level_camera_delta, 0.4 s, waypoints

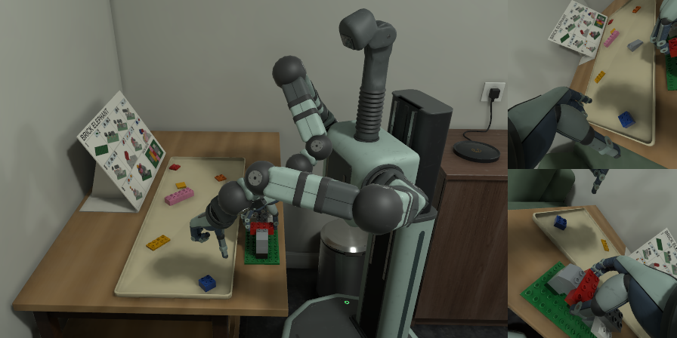R 20 725 1007, 0 100 -2, -100 0 1, 58, tips 12 2 105, 20 72 105, 5 72 104, -8 36 47. L -105 658 839, 0 100 0, 77 0 -64, 59, tips 12 11 103, 13 -86 105, 5 -37 63, -8 -34 56. Base. Camera 1586, 0 48 88, 100 0 0

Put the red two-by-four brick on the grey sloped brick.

R499501500501500500488t500500500i500501500m500500500r500500500 L499500500500500500501t500500500i500497499m500500500r500500500 B500500500
